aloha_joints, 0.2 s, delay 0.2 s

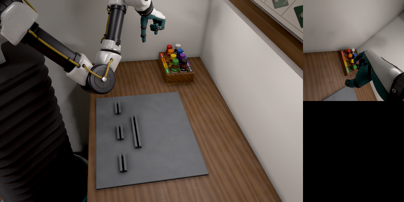R joints 22 35 118 32 -99 18, 483 -356 249, 0 0 -100, 100 -5 0, 45, tips 15 6 124, 15 88 125, 6 43 74, -10 40 66, -21 39 60. Torso joints 447. Base. Camera -311 -866 735, 63 39 -67, 55 -84 3
[0.392, 0.604, 2.063, 0.563, -1.734, 0.311, 0.47, 0.015, 0.006, 0.124, 0.015, 0.088, 0.125, 0.006, 0.043, 0.074, -0.010, 0.040, 0.066, -0.021, 0.039, 0.060, 0.447, 0.000, 0.000, 0.000]

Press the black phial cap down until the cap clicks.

done
